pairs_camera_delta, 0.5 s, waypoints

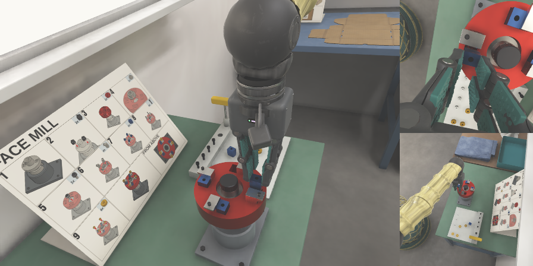R 104 59 446, 14 78 61, -88 -19 44, 19. Base. Camera 522, -14 -78 -61

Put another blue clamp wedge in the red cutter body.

position x=-1 y=+8 z=+2 grip=-19 | base forward=+0 left=+0 turn_left=+0.0
